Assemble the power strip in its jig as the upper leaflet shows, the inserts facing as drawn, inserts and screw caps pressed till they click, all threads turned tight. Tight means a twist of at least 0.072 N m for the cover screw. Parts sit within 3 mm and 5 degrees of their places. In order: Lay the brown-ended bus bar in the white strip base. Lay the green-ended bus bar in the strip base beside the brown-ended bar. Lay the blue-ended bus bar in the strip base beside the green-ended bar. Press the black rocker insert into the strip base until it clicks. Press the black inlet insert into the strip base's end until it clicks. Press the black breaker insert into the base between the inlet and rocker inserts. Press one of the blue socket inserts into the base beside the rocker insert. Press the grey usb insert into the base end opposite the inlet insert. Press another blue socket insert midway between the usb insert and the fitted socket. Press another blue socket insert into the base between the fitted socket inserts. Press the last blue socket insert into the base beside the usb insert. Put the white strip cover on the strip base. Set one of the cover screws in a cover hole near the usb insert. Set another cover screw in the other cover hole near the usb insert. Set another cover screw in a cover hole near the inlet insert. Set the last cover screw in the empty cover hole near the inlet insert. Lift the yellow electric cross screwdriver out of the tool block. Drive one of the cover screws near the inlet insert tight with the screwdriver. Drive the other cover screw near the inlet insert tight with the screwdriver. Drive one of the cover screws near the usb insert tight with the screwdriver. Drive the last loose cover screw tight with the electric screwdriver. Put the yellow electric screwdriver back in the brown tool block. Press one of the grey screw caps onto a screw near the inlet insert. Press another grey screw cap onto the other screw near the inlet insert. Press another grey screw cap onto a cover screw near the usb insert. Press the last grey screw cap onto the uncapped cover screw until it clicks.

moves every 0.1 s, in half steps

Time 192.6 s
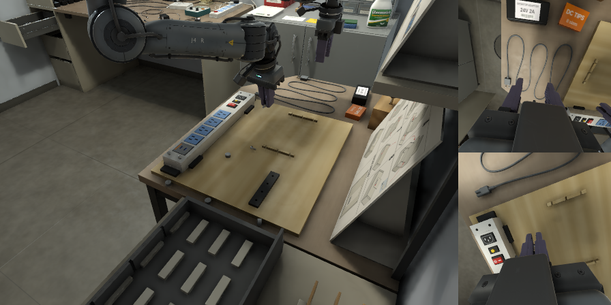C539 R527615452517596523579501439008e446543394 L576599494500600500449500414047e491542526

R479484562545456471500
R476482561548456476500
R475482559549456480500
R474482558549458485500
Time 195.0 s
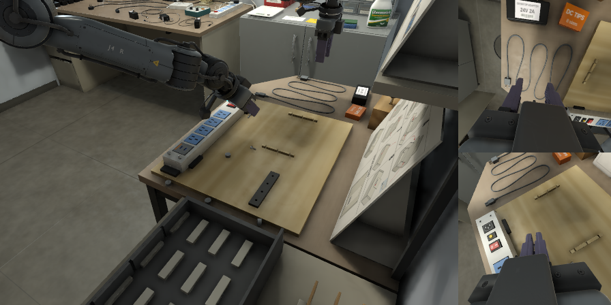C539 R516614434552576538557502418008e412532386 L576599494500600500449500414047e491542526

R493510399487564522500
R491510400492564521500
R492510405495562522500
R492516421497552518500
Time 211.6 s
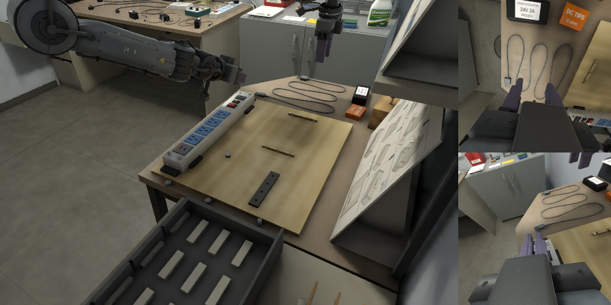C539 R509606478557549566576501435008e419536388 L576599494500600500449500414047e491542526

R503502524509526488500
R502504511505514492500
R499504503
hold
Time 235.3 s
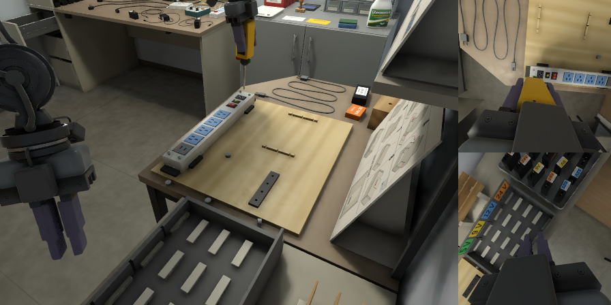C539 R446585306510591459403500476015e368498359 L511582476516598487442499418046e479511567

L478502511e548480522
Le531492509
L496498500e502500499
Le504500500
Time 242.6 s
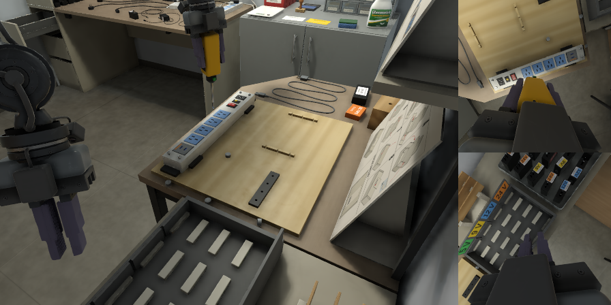C539 R446585306510591459403500476015e368498359 L485580439510598481411500455046e520527530

L436496398500540500500
L439496399498540501500
L436498401498538501500
L438498402500538500500
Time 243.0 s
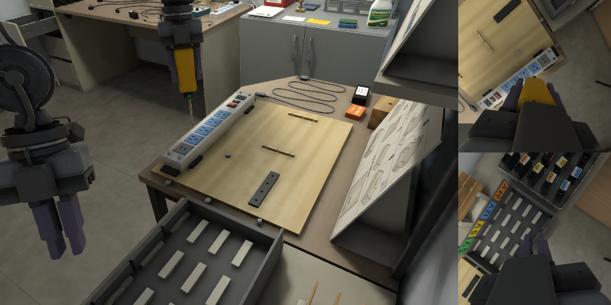C539 R446585306510591459403500476015e368498359 L472580416504598478401500484046e504535513

L440496401500538500500
L446500414498534501500
L455504429498528501500
L472508454500518500500
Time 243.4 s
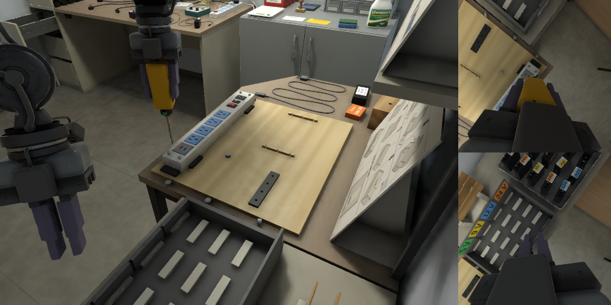C539 R446585306510591459403500476015e368498359 L461580399498598478400500507046e489536497

L485512474500510500500
L494512490
L499508498
hold
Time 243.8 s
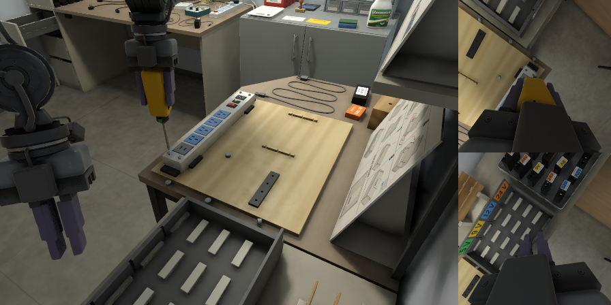C539 R446585306510591459403500476015e368498359 L459583397498598478401500510046e486535494

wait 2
L498500501
L497504499498502501500
L497508499
L498510501
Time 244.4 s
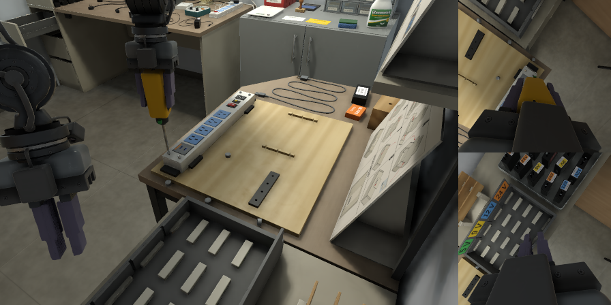C539 R446585306510591459403500476015e368498359 L459584396497597478401500511046e486536495

L500510500
L500510500
L500514500
L500516500
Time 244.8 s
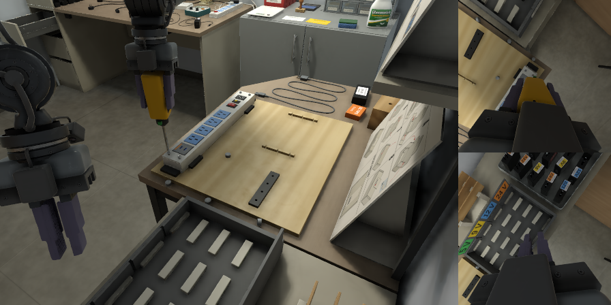C539 R446585306510591459403500476015e368498359 L459585396497598479401500511046e485535494

hold
L501516502
hold
L501518502
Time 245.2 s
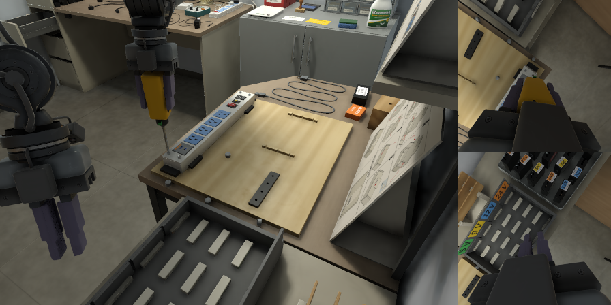C539 R446585306510591459403500476015e368498359 L459585396497598479401500511046e485535494

hold
hold
hold
hold
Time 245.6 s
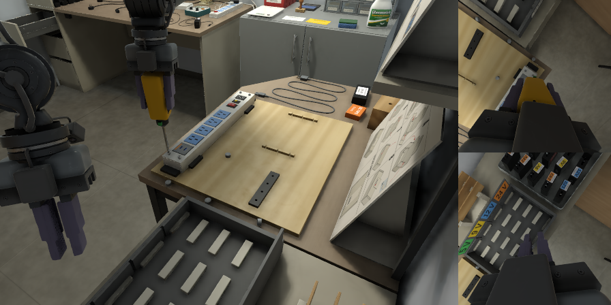C539 R446585306510591459403500476015e368498359 L459585396497598479401500511046e485535494

hold
L501518502
hold
hold
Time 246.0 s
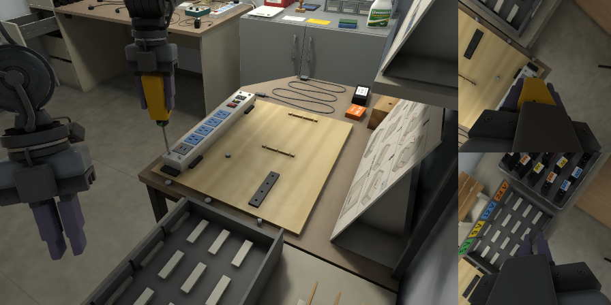C539 R446585306510591459403500476015e368498359 L459585396497598479401500511046e485535494

hold
hold
hold
L501518502
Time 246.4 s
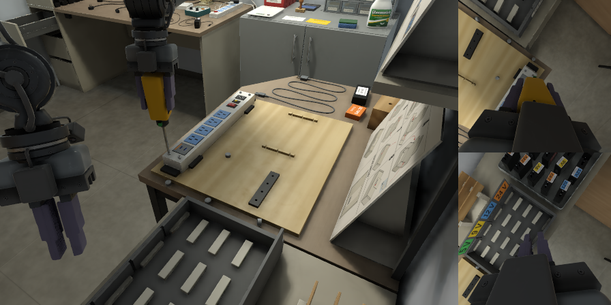C539 R446585306510591459403500476015e368498359 L459585396497598479401500511046e485535494

hold
hold
hold
hold
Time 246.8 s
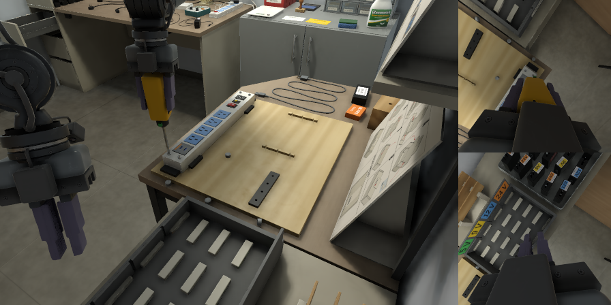C539 R446585306510591459403500476015e368498359 L459585396497598479401500511046e485535494

hold
L501518502
hold
hold
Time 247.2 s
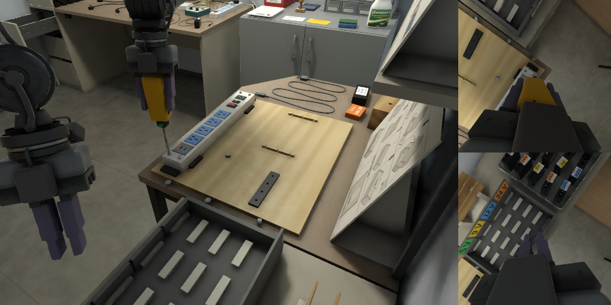C539 R446585306510591459403500476015e368498359 L459586396497598479401500511047e485535494

hold
hold
hold
hold
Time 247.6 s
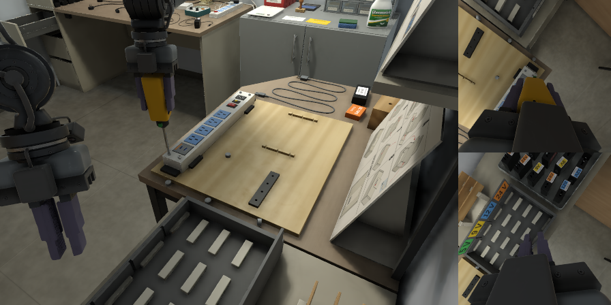C539 R446585306510591459403500476015e368498359 L459586396498598478400500509046e486535494

hold
hold
L501518502
hold
hold
